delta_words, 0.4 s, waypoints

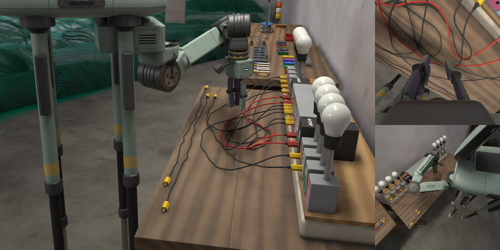R 174 445 1321, 7 100 3, 44 0 -90, 34. Base. Camera 588, 1 37 93, 100 -2 0

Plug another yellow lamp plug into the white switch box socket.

R left 15 down 6 away 148 tipnear 1 ccw 15 tipleft 1 B500500500
